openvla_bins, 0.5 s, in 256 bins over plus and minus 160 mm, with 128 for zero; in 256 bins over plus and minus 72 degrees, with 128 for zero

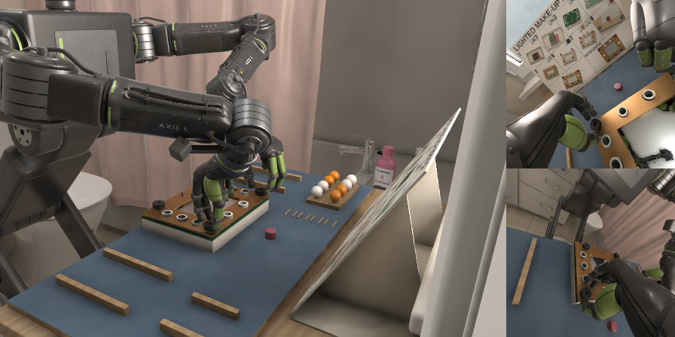R -77 90 764, -3 94 35, -50 -32 80, 27, tips 15 26 124, 24 68 125, 7 68 125, -10 41 66, -22 39 59. L 16 35 922, -3 94 33, -86 -19 47, 27, tips 15 -26 124, 24 -68 125, 6 -68 125, -10 -40 66, -21 -39 59. Base. Camera 423, 3 -94 -34

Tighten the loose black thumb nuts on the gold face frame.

128 132 130 130 64 105 72 128 128 128 128 128 128 128 128 128 128 128 128 128 128 128 128 132 129 130 64 105 74 128 128 128 128 128 128 128 128 128 128 128 128 128 128 128 128 128 128
